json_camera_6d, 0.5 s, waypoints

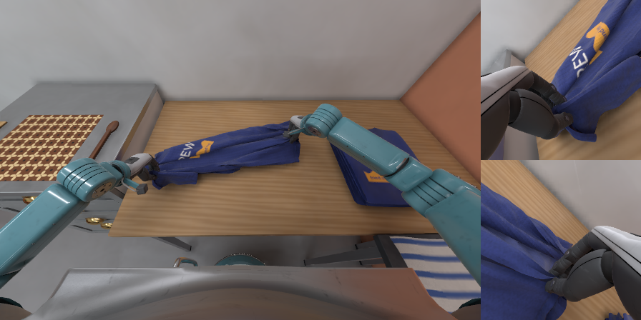R 205 -88 645, 0 53 85, 1 -85 53, 1, tips 15 35 125, 22 50 126, 6 51 126. L -296 55 549, 0 53 85, 0 85 -53, 0, tips 17 -45 122, 22 -58 125, 4 -54 124. Base. Head 0 55. Camera 1354, 0 -57 -82
{"right": {"position": [0.205, -0.088, 0.645], "rotation": [-1.000, -0.010, 0.009, 0.014, -0.848, 0.529], "gripper": 0.001, "thumb": [0.015, 0.035, 0.125], "index": [0.022, 0.050, 0.126], "middle": [0.006, 0.051, 0.126]}, "left": {"position": [-0.296, 0.055, 0.549], "rotation": [1.000, -0.002, 0.003, 0.003, 0.846, -0.534], "gripper": 0.000, "thumb": [0.017, -0.045, 0.122], "index": [0.022, -0.058, 0.125], "middle": [0.004, -0.054, 0.124]}, "base": [0.000, 0.000, 0.000], "head": [0.001, 0.959]}

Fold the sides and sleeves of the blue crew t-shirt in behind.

{"right": {"position": [0.223, -0.121, 0.596], "rotation": [-1.000, 0.004, -0.003, -0.005, -0.884, 0.467], "gripper": 0.000, "thumb": [0.020, 0.075, 0.105], "index": [0.018, 0.025, 0.112], "middle": [0.005, 0.037, 0.118]}, "left": {"position": [-0.288, -0.003, 0.523], "rotation": [1.000, 0.005, -0.002, -0.005, 0.876, -0.482], "gripper": 0.000, "thumb": [0.020, -0.071, 0.107], "index": [0.020, -0.035, 0.114], "middle": [0.005, -0.043, 0.119]}, "base": [0.000, 0.000, 0.000], "head": [0.001, 0.959]}
